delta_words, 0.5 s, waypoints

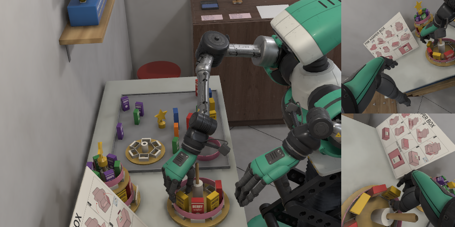R -24 917 908, -3 100 -2, -74 -3 -67, 26, tips 15 18 124, 16 74 125, 6 44 74, -10 40 66, -21 39 60. L 178 749 740, 0 100 0, 99 0 14, 96, tips 15 12 123, 21 -106 124, 4 -106 125, -13 -107 122, -28 -104 102. Base. Camera 1009, -3 57 82, 100 6 0

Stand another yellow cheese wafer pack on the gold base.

R right 3 up 80 away 11 ccw 1 close 1t500500500i500500500m500500500r500500500l500500500 L right 0 B500500500
